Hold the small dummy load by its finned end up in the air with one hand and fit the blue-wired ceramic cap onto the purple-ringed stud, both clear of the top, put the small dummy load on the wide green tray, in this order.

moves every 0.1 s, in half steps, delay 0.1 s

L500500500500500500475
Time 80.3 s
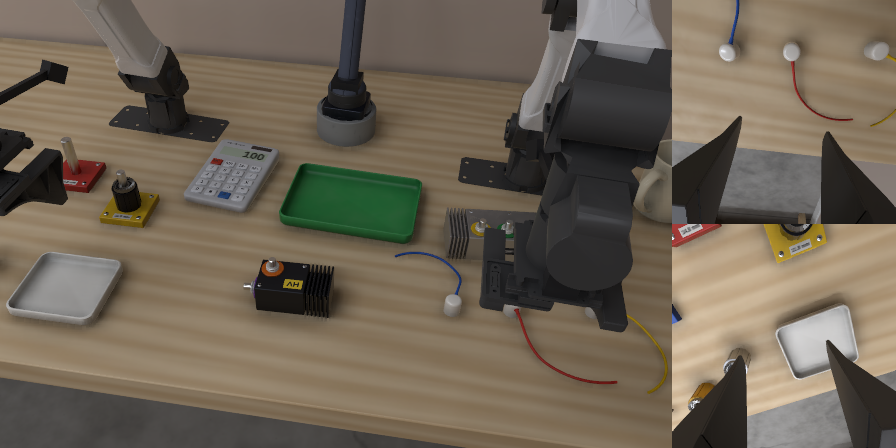C542 R408622396501600503597500476075 L552624360500600503597500476075

R509500498499496498500 L497500503
R522502495497488497500 L493500504496500501500
R541504490495476497500 L486504509493500501500
R565506485492460496500 L479506515490502503500
R592506479491446495500 L472508523487504503500
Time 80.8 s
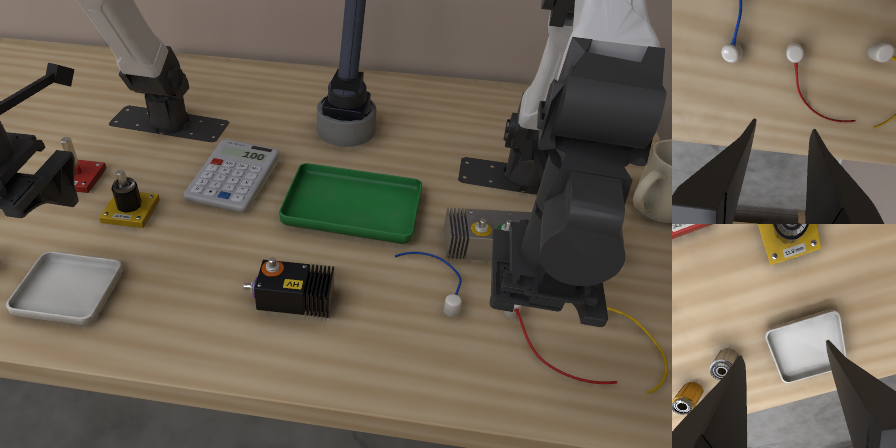C542 R413623394502600502599498486075 L550625361500600500597500475050

R613508474489436493500 L471510524484504503500
R625508475488430492500 L469510525483504504500
R632510477487426490500 L468512527483504504500
R631510480487426490500 L466512528483504504500
R631510480488426492500 L464512529483504504500
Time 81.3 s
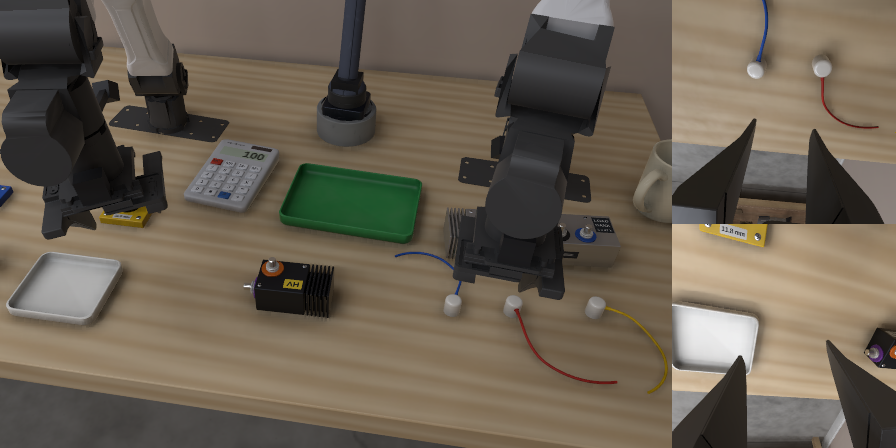C542 R441625388509599495591493540075 L543627367496599488596500472050

R630512479491426492500 L468516527484502506500
R632514474491426492500 L472522526485502504500
R630516476488426492500 L478532521488502502500
R631512480488426492500 L486542514491502502500
R623510482491432492500 L494542508
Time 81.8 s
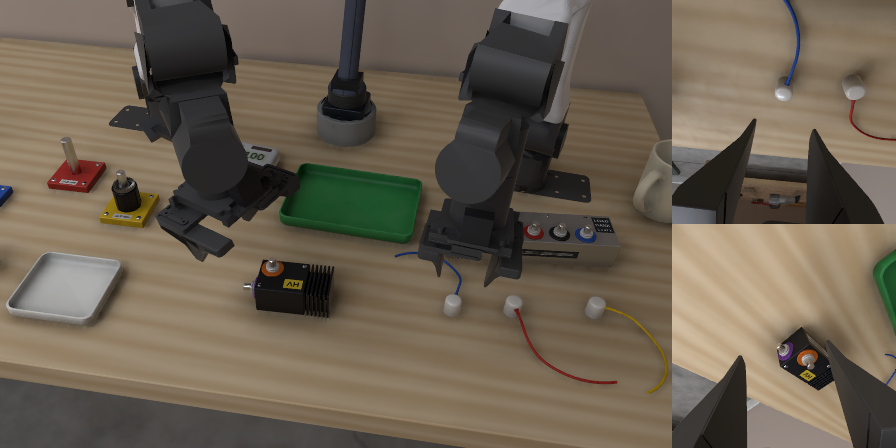C542 R471628382519598494552495585075 L536633372493597477595500469050

R611512481491440492500 L499532506
R587514486493452495500 L500518503499500498500
R559512493496466495500
R534508498499480498500
R517504502
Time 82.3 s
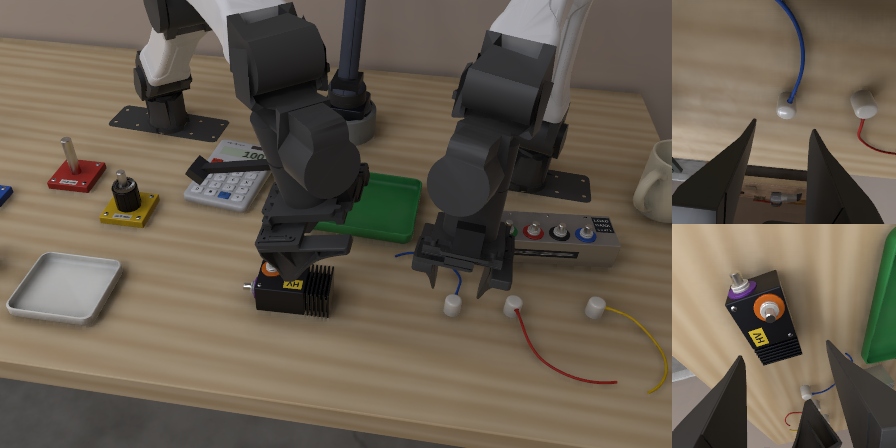C542 R491630378525597497516499599075 L536638373492597475595500469050

hold
hold
R502504499500498500500
R506510495497496500500 L498506504502502499500
R515518490494492502500 L498508504503506500500
R521528485491490502500 L500512503503512500500
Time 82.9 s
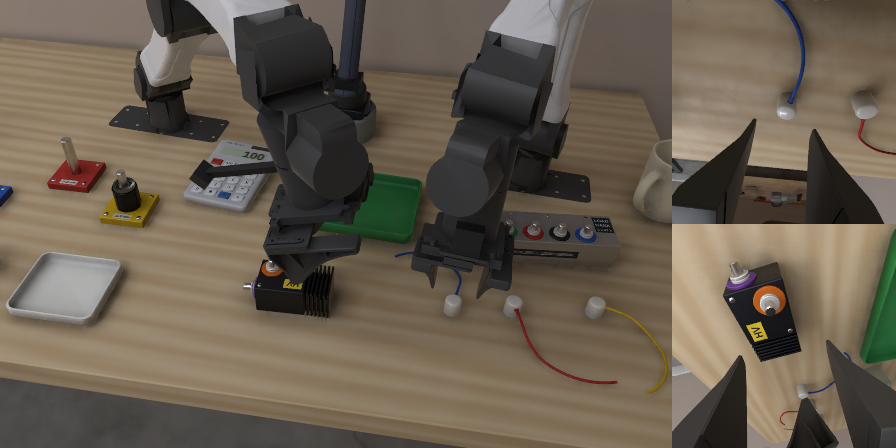C542 R494630378526597496511501599075 L536638373492597476595500468050

R527536486490488503500 L501514504502516499500
R522540489490490500500 L501518504500516500500
R513542494 L504522502500514500500
R504546499497496500500 L501528502503514500500
R500542497 L501532502502510499500
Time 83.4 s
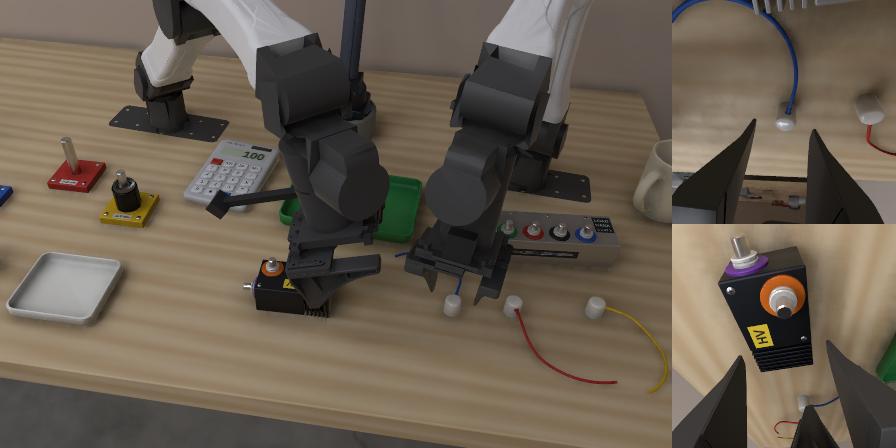C542 R498638375526596492505507600075 L536642374489597477591500458050

R498534501 L501530502
R503522503500500500500 L501524502
R500512500 L501514502501500502500
hold
hold
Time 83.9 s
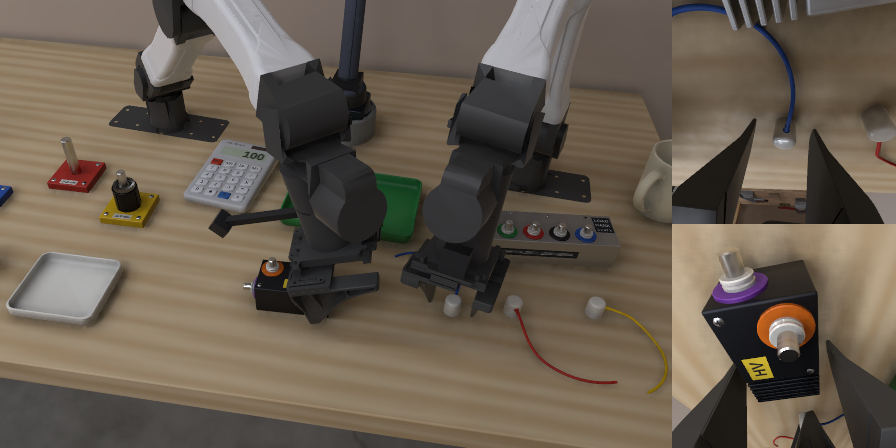C542 R498645375526596492504508600075 L536647374488597478589500455050

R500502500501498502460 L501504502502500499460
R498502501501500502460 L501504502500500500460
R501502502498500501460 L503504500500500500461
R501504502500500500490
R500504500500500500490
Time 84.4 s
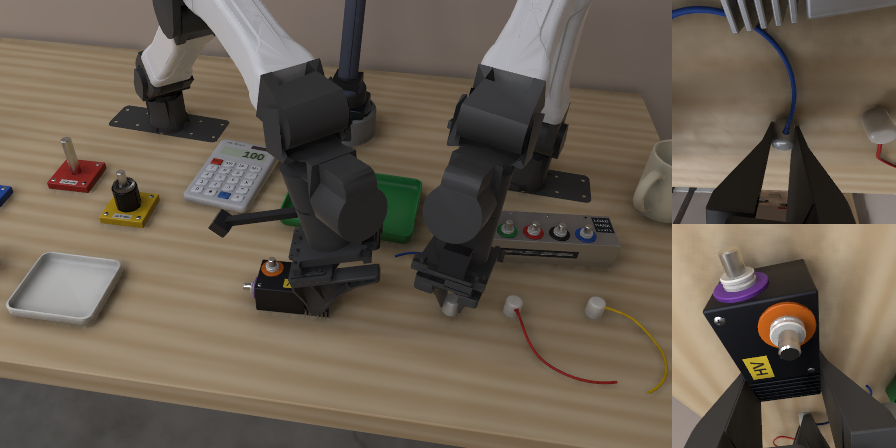C542 R498644375526596491504508600050 L536647374489597478589500455019

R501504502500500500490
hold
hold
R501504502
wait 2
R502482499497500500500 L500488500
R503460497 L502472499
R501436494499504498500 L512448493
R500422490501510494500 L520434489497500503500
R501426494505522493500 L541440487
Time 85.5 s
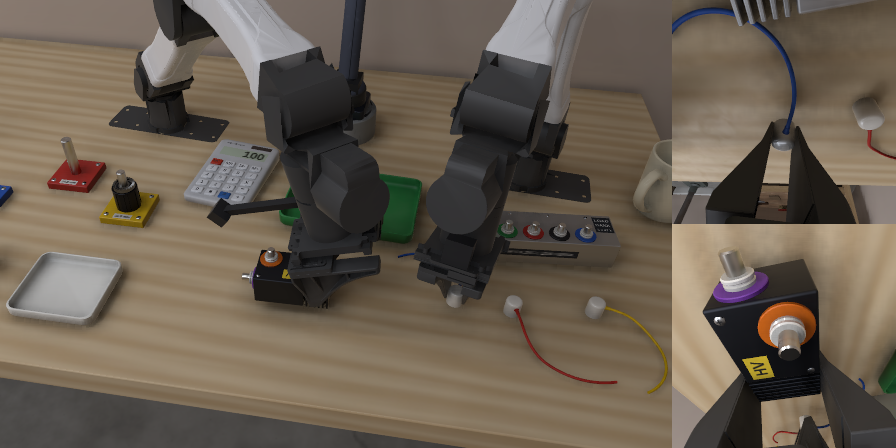C542 R497641376525597493505506600050 L537643374489597479589500455019

R496444501513534494500 L555456491497500503500
R492464506523548494500 L538464499497504505500
R492478509528558490500 L505462509493508511500
R493480511530564486500 L474454519489512515500
R497476513529566484500 L460448527487510516500
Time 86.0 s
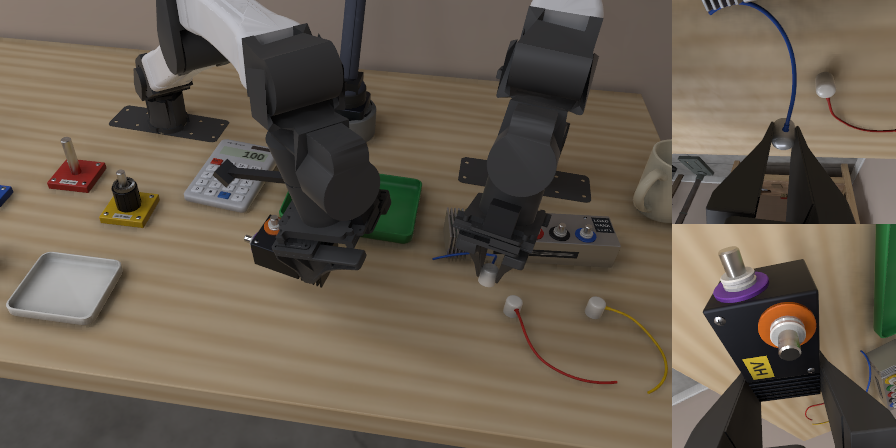C542 R497631376529596499538489592050 L543631373483595475588503452019

R499476514531568485500 L453442534486512517500
R498480517537568485500 L450440536487512519500
R497480515540566485500 L452440537488512517500
R497472513541566487500 L451442538488512517500
R500472513544568487500 L447440533486514517500
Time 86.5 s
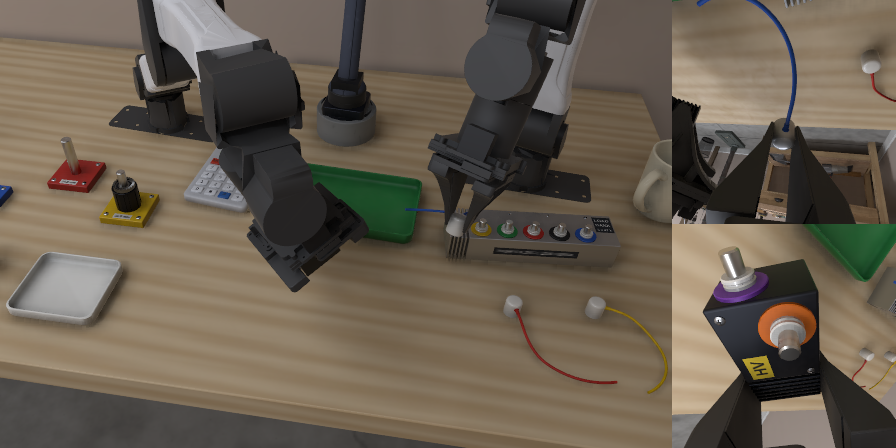C542 R496629379540591506577463552050 L533618381468589467582509444019

R501474517549568491500 L444438530484514518500
R499478524556568493500 L446440529484512518500
R501470523556568493500 L449440529484510518500
R499468521552568491500 L447440530484512518500
R501464517545568489500 L446436529484512518500
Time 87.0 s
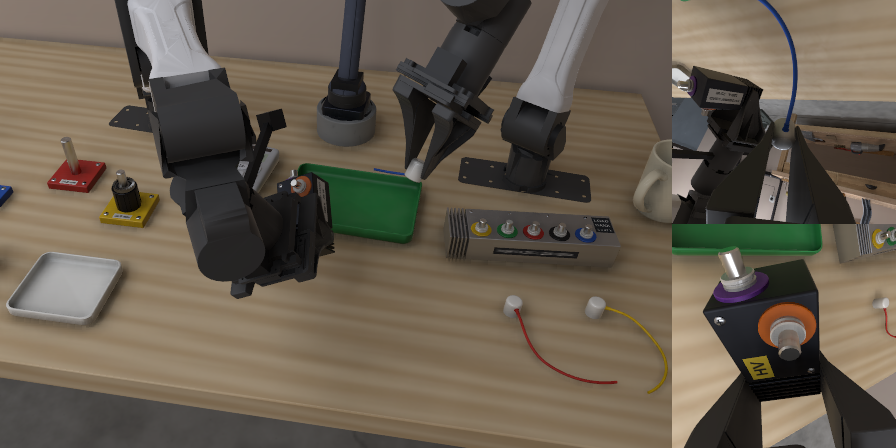C542 R495627381549586515587451495050 L522606387454580462575512435019

R503458516541568487500 L446438529485512520500
R506456513540568485500 L446442526487512519500
R505456512537566485500 L448462522489510515500
R503460513537566485500 L453480515490508510500
R503460513534560485500 L462494508
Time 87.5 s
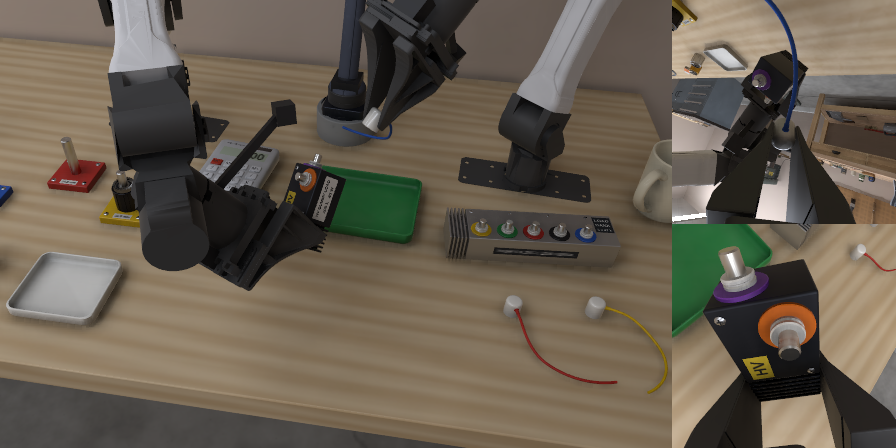C542 R494625383560579511565460436050 L509595394440569460566515427019

R503462510530552483500 L474502503497502505500
R506462508521536485500 L486506501
R507464505513524487500
hold
R508466504
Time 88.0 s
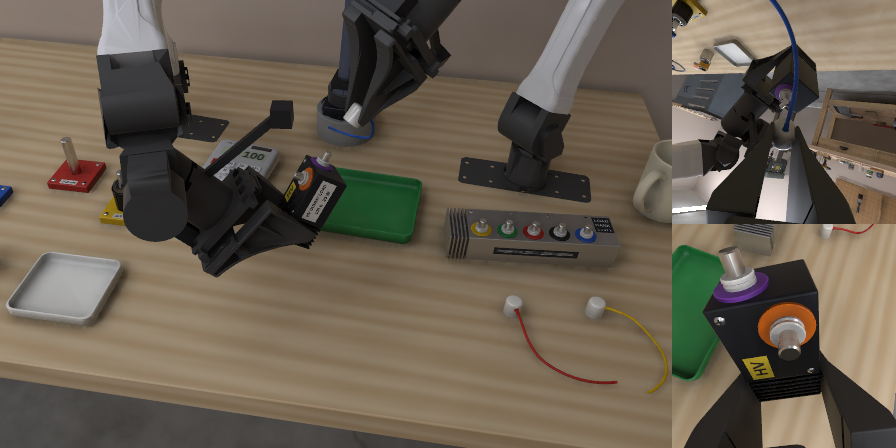C542 R493623385566575503532475409050 L504594395437566460564515425019

R508468501498500488500
R506468501
L496502498
L493506495
L491512492499500498500
L485518489
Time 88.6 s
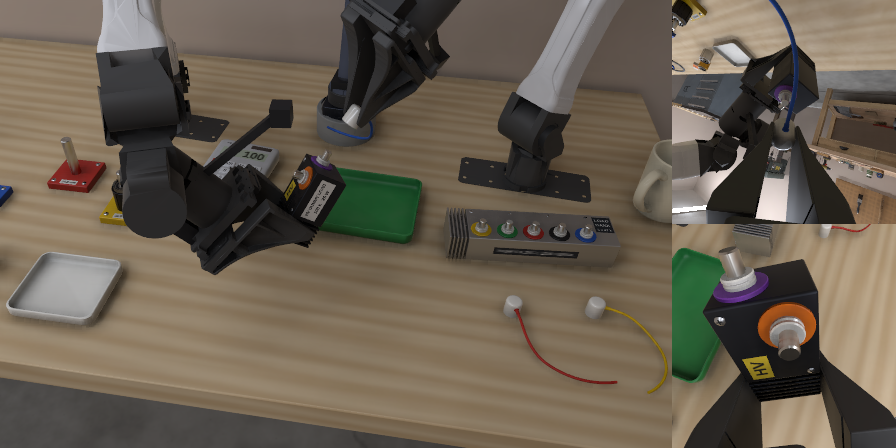C542 R493623385566575503532476408050 L504595395437566459564515425019

L480524482500500497500
L477526485500500497500
L479526487
L487518490
L491510495
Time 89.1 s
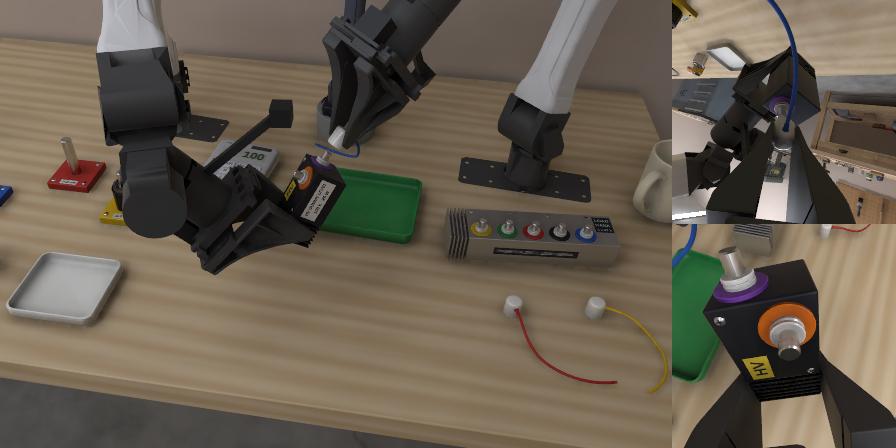C542 R493623385566575503532476408050 L500600392438567460564514425019

hold
L496504498
L497504500
hold
hold
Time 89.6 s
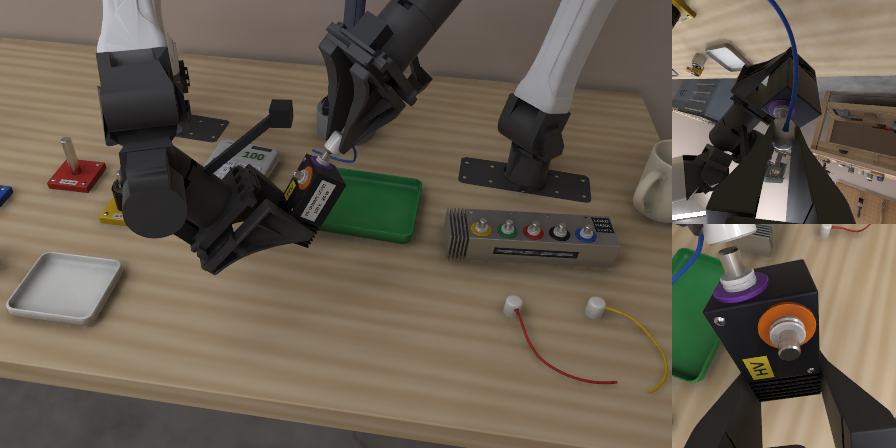C542 R493623385566575503532476408050 L499601391438567459564514425019

L498498501
L498496501
L498494504498500501500
L498490504
L497492503
L496498501
L496500498
L496504498
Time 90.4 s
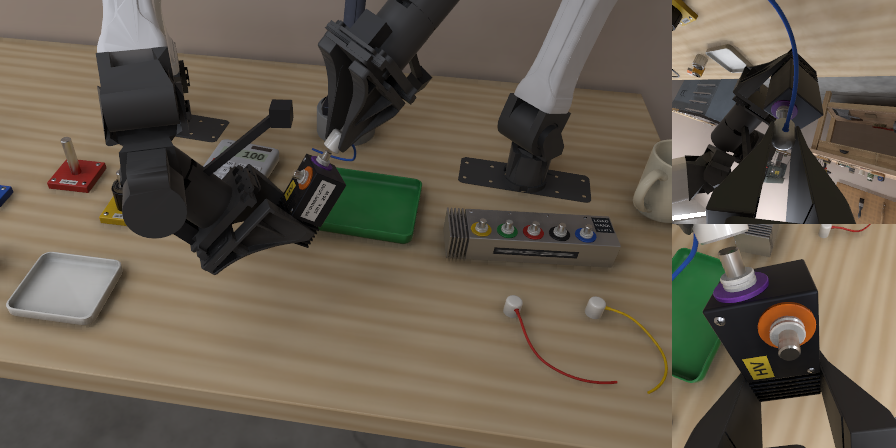C542 R493623385566575503532476408050 L499601392438567459564514425019

hold
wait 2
L499500498
R508468501 L497500497
L497500497
L496500495
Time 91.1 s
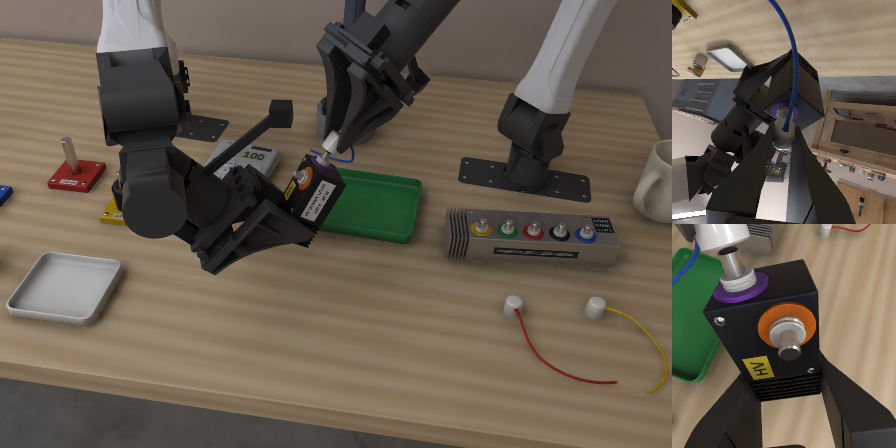C542 R493623385566575503532476408050 L499601392438567459564514425019

R511466501 L496502495500500500500
R514462501497498487500 L495506497
R513458503497498484500 L495508497500500500500
R515454503499498483500 L496510495502498499500
R515454503
hold
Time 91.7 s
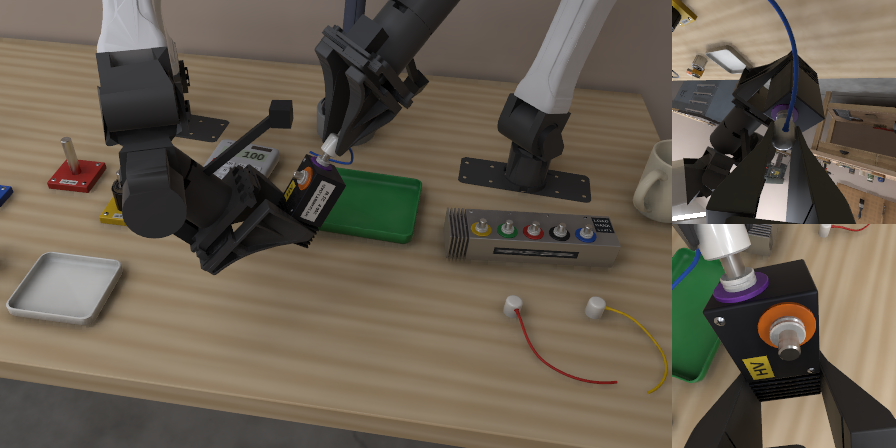C542 R493623385566575503532476408050 L498602392438568460564514425019

hold
R514460501496498485500 L499498496500500500500
R510466500497498487500 L501486494497500503500
R510468500 L503480497
R511466501498498488500 L507476499
L507478499
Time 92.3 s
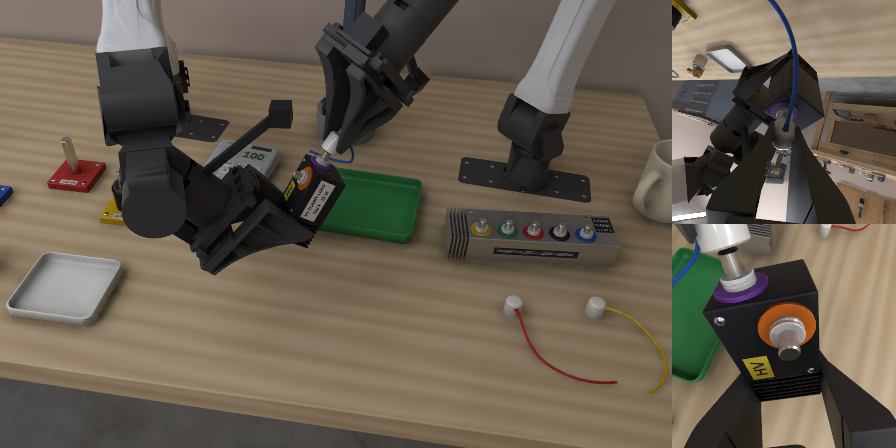C542 R493623385566575503532476408050 L499601391438567459565514425019

hold
L497494497
R510468500 L495504497500500500500
L493506495
L495506497500500500500
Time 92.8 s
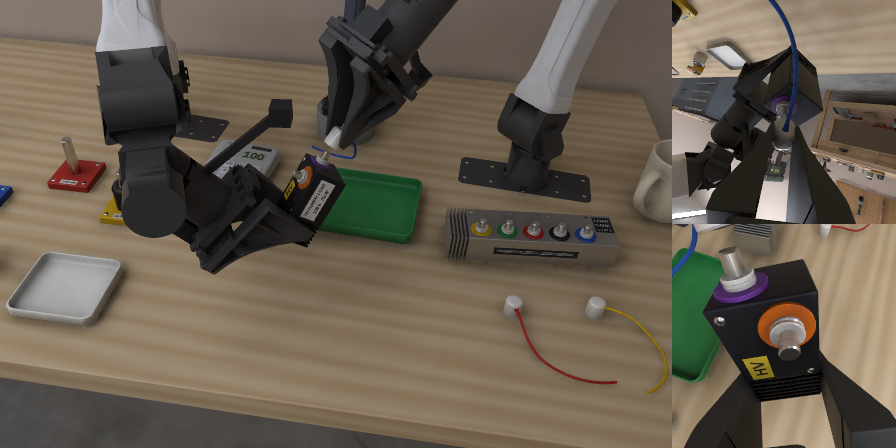C542 R493623385566575503531476408050 L499600392438567459565514425019

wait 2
L497504500
hold
L498502501
L498504501
L497506503
L496508501
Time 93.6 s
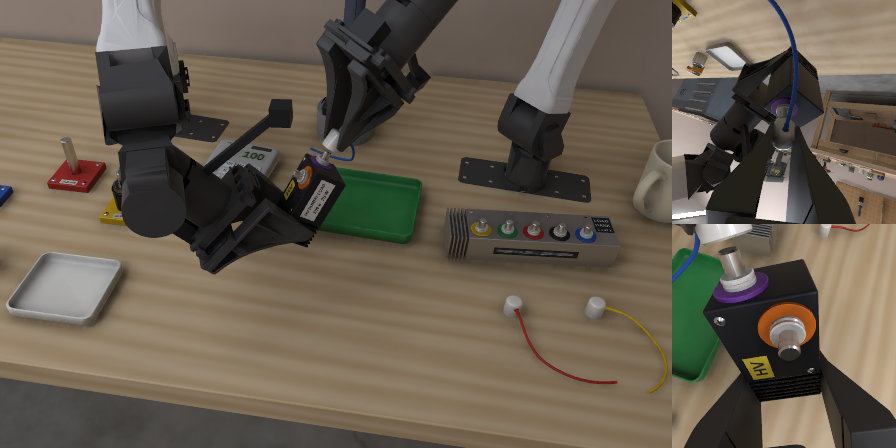C542 R493623385566575503531476408050 L499600392438567459564514425019

R511466501497498487500 L496510501
R514462501 L496512498500500500500
R514458501497498484500 L497512500502500499500
R515456503 L497514500
L497514500
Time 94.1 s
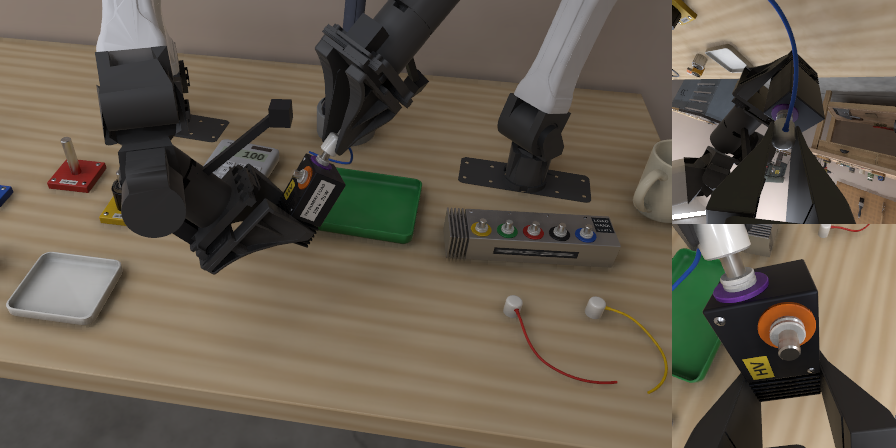C542 R493623385566575503531476408050 L498602392438567459564514425019

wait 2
R527432511497494474500 L501528504506500492500
R539410519496490464500 L504544507508500488500
R548390527499488454500 L506558511513500484500
R556370537499484449500 L509574514516500479500
R561346546500480440500 L514590517518502475500
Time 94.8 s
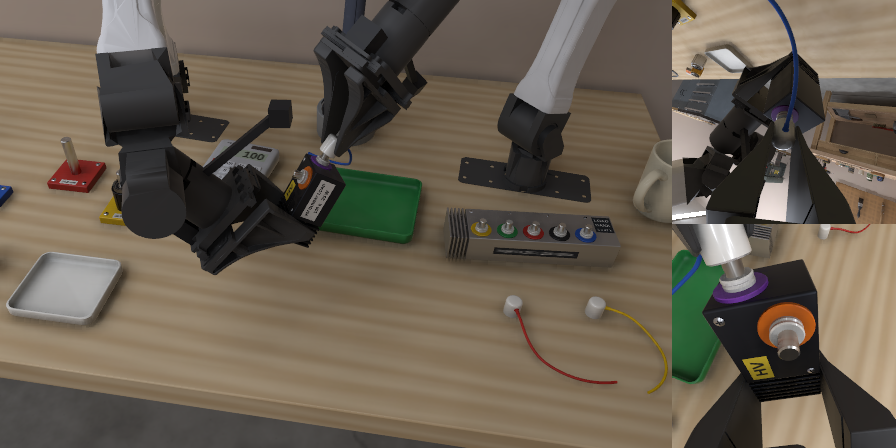C542 R494622385567574503531475408050 L498603392438567460565514425019

R569324555501476432500 L519604520523502471500
R576300564502472423500 L528614524525502467500
R581282573501468416500 L531622529526502466500
R582278575501466416500 L534624529526500463500
R578286573 L531620529525502464500
R570316559500474430500 L525602521520500471500
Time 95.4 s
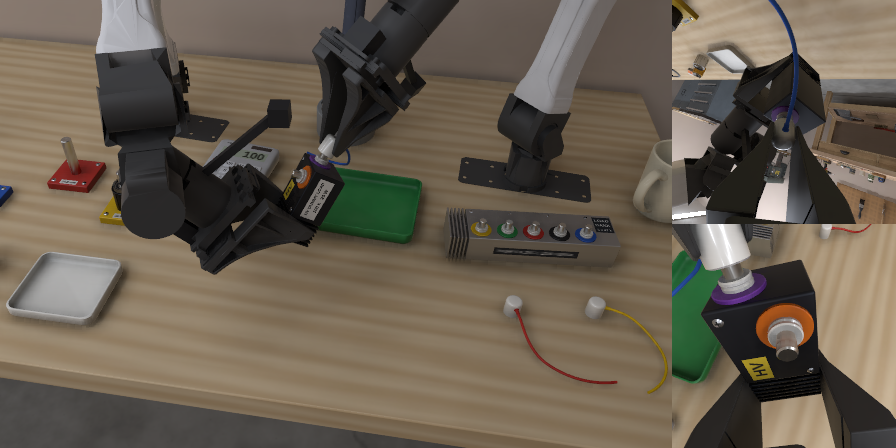C542 R494622385568573503531475408050 L497604392439568461564514425019

R558354543500482446500 L516582513515500477500
R544392528500488459500 L507560505509500485500
R530428514498494473500 L499534498505500493500
R513462503499498486500 L492512494500500500500
R499492493499504498500 L486488493495500507500
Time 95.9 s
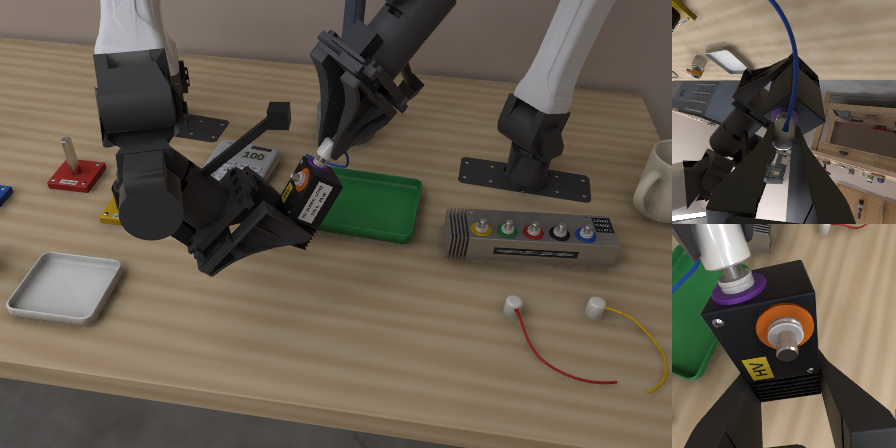C542 R493624385565576502532475408050 L497603391438568460565514425019

R497496490500504500500 L486482493494500508500
R498496491
hold
hold
R521468506499498486500 L492502496498500501500
R537440516500494474500 L497520503503502497500
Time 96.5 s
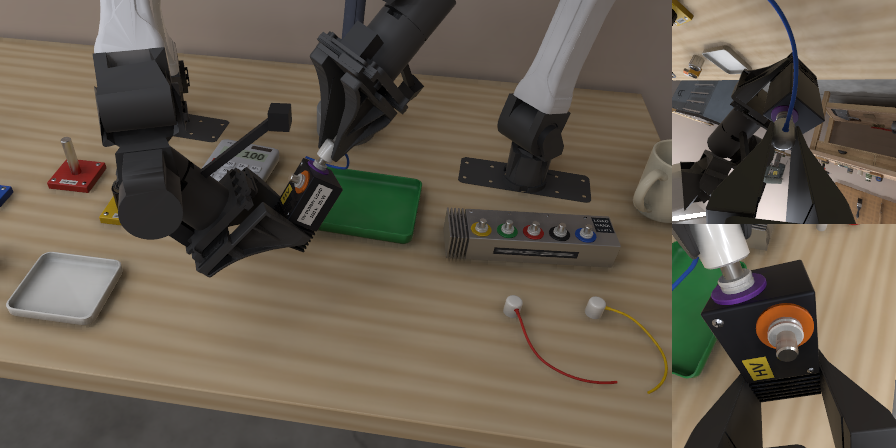C542 R492624384564577502532476408050 L497603391439567459565514425019

R550412526501490463500 L502536506506502492500
R563384539502484452500 L506552511510502487500
R572356550503480441500 L514570514516502482500
R581326563504474429500 L521590519519502476500
R588296578505468418500 L527606527523502471500
R595266590506462410500 L535624530528502464500
R599236605507456398500 L543638537531502459500
R604210614508452390500 L547648542534502454500
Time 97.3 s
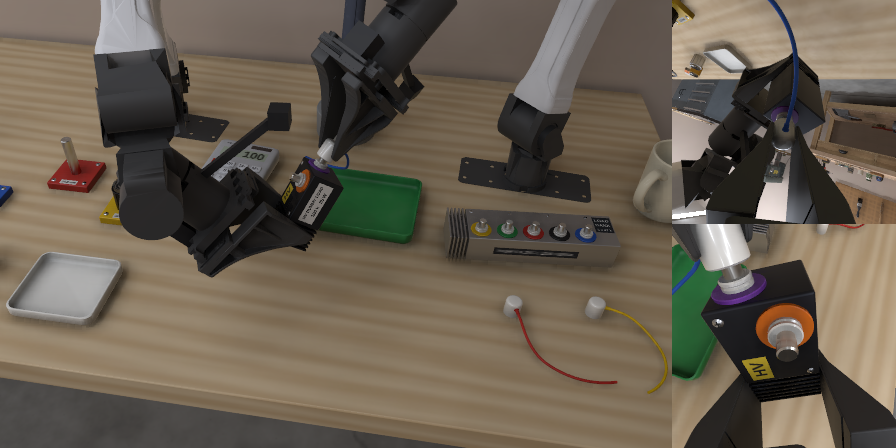C542 R494622384567574501531474408050 L497605391439568460565514425019

R604206614508452387500 L550652539
R602208615
hold
hold
R602210618508450390500 L550650539536498452500
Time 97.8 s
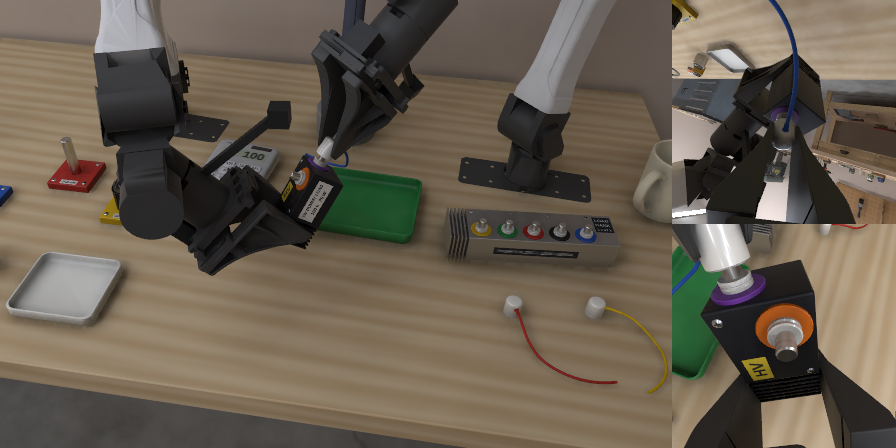C542 R494622384567574501530474408050 L497605392438568460564514425019

R599212618 L550648539536496452500
R601212616 L550648539537492454500
R601214614508452390500 L548646536537488454500
R601214614508454390500 L549646535538484455500
R603214612 L546646534538482455500
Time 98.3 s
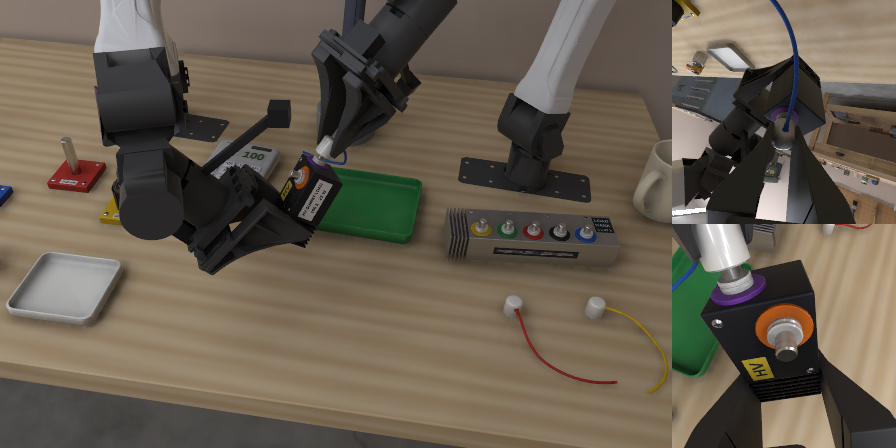C542 R494622385566575502532475409050 L497605392439568460566517427019

L545646536537480457500
L543644537537482457500
L543644537536486455500
L543642537536490455500
hold
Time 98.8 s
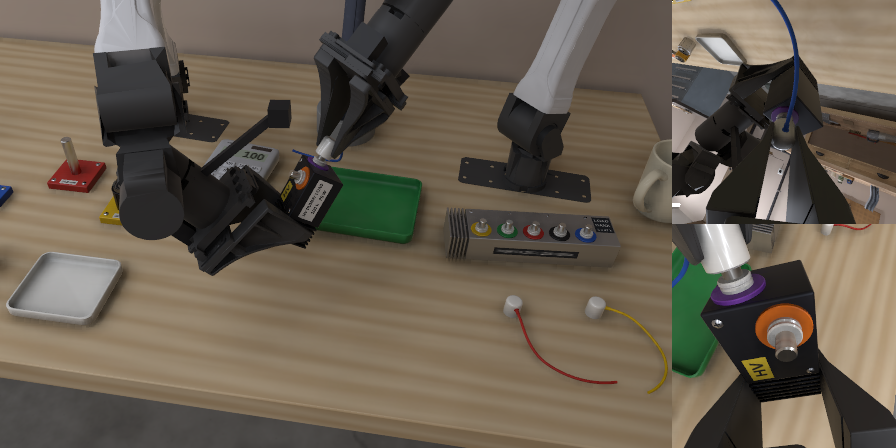C542 R494622384567574501532473409050 L497605392443569456575521437019

L544642534534496456500
hold
hold
R600220615 L544640534533502455500
R598222613510456393500 L544636528533504455500
R598224613 L540634527530506455500
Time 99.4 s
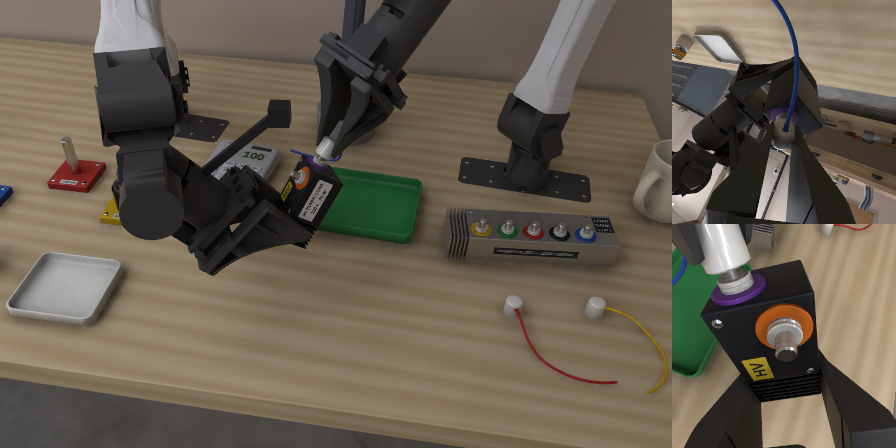C542 R494622384567574501532473409050 L497605392444570455576522439019

R598226613 L539630522527508454500
L536624519527510454500
L535620518526510456500
R597228615513458396500 L532616517524510457500
L529614513523510458500
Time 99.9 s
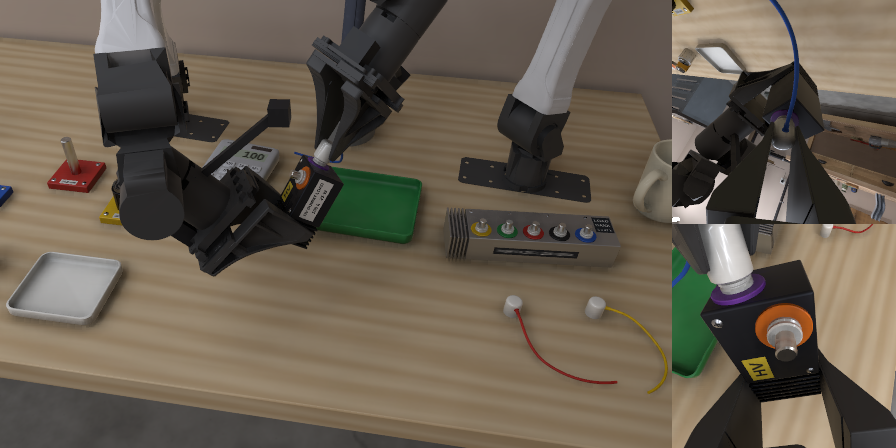C542 R494622384567574501532472410050 L496606392445573460573519435019

L526614512522510461500
L524612514
L524612514520506465500
hold
hold
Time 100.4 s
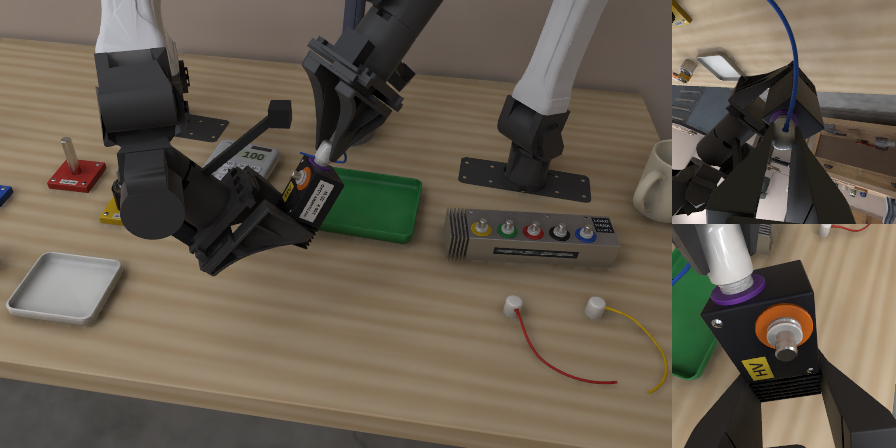C542 R495622384567574501531473409050 L497605391446575462571516431019

R590262600509462410500 L517596512517502470500
R581296583506468422500 L515580509514502476500
R573328567503474435500 L513564503510502481500
R563364549502482446500 L508548504507502486500
R548400533501488460500 L504532502504502489500
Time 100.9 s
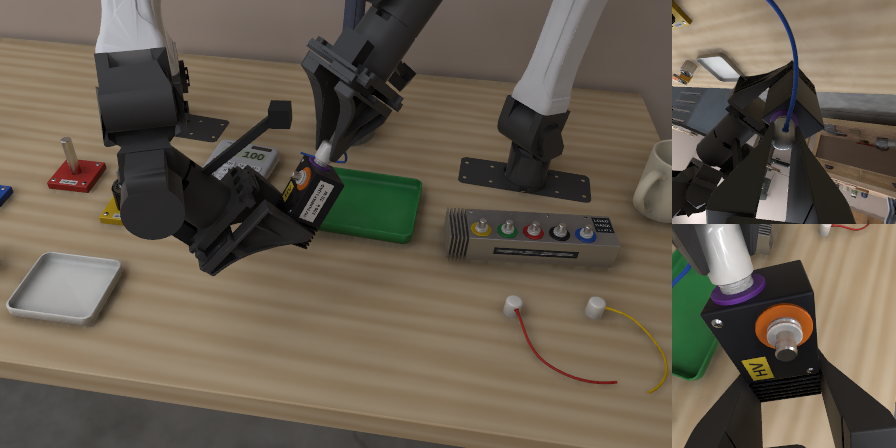C542 R494622384566575502531475409050 L497605391446575462571516431019

R531432519500494474500 L503516497502500493500
R512464508500500487500 L502498496499500498500
R495492497499504498500 L500482497496502501500
R492496494498506501500 L500480497494502502500
R493494495
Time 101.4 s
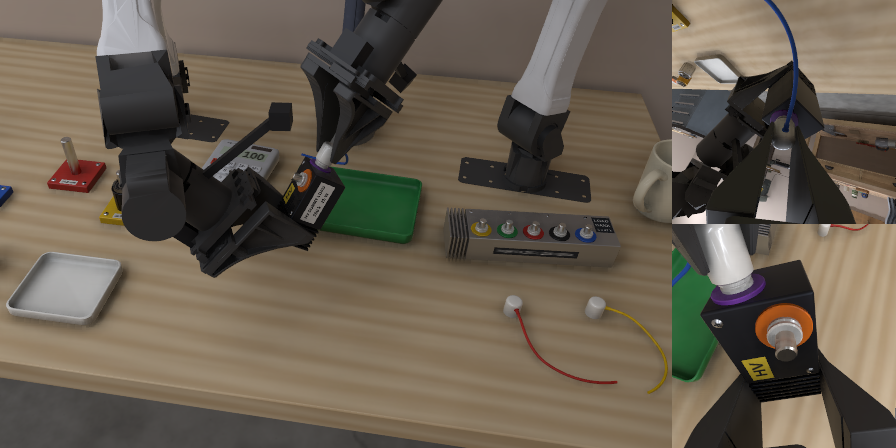C542 R493624385565576503532476408050 L497604391446575462570516431019

hold
hold
R503480500498500494500 L500488497497500503500
R512466505498498488500 L499494498498500501523
R512464505498498488500 L497496500
hold
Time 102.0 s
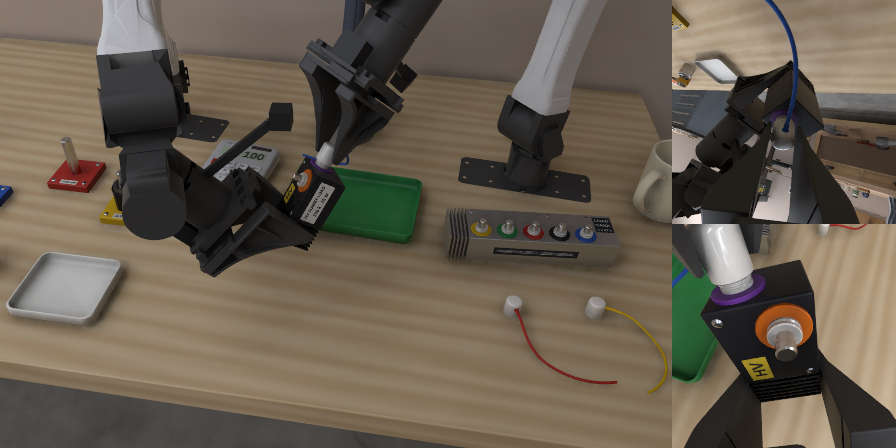C542 R493624385566575503531476408050 L497604391446575462570515430034

L500498497
L500498497499500498500
L502498499
L504494499
L510478502498500501500
L515462509
R512470505497496490500 L527450504
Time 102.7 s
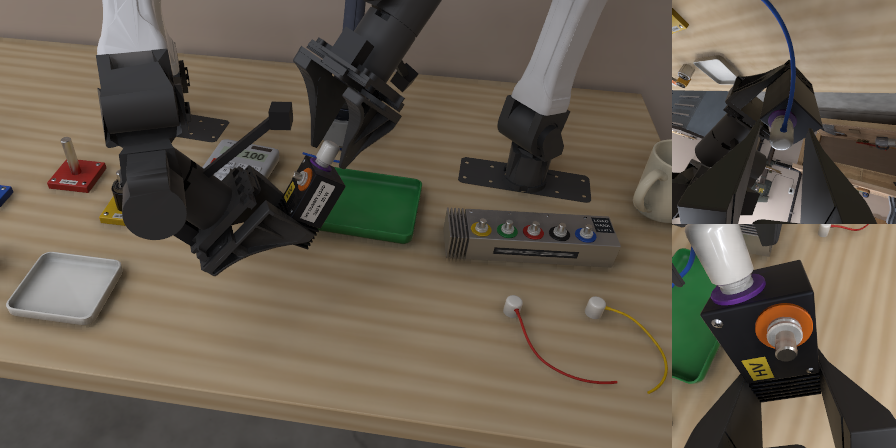C542 R493624385566575503531476408050 L498604391446575462570515430042

R515474509494490492500 L538452489500500503500
R518476516488480495500 L545464460
R522478521482470497500 L549478434
R526484528475456498500 L554478414500500503500
R526488535469444500500 L556476407
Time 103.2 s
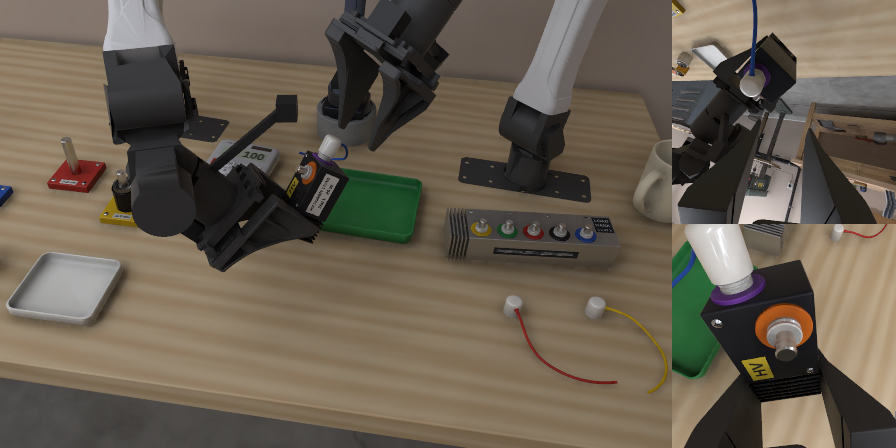C542 R494624387564577505539473412050 L505595387445575462570515430042

R530492540464436501500 L550478420501500504500
R531492541463432502500 L539486440
R533490540461432503500 L525492464
R533488540461430503500
R534486542461432503500 L505498493
